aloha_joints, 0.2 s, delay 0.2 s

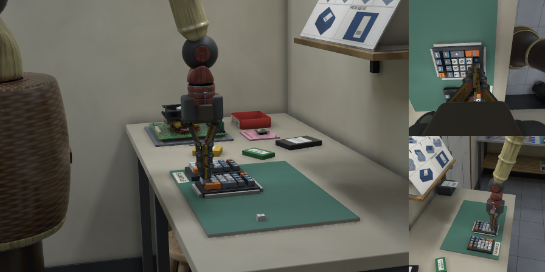R joints 7 28 40 97 0 14 85, 507 -59 57, 0 0 -100, -100 5 0, 0. Torso joints 373. Base. Camera 131 -1502 483, 25 94 -23, 96 -26 -3
[0.126, 0.493, 0.698, 1.694, 0.008, 0.248, 1.486, 0.00, 0.373, 0.000, 0.000, 0.000]

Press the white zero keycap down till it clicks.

[0.127, 0.532, 0.706, 1.666, 0.008, 0.232, 1.485, 0.00, 0.373, 0.000, 0.000, 0.000]
